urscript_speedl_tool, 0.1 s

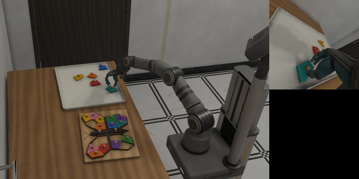R -60 1206 1707, 0 100 -1, -90 0 44, 27, tips 13 20 104, 20 59 106, 5 59 105. Base. Camera 2053, 4 59 81, 100 -6 0

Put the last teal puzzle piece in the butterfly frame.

speedl(in_tool([0.000, -0.002, 0.033, -0.02, -0.04, 0.00]), a=5)
rq_move(177)
set_thumb([-0.003, 0.027, 0.003])
set_index([-0.002, -0.028, 0.007])
set_middle([0.005, -0.028, -0.002])
set_base([0.000, 0.000, 0.00])
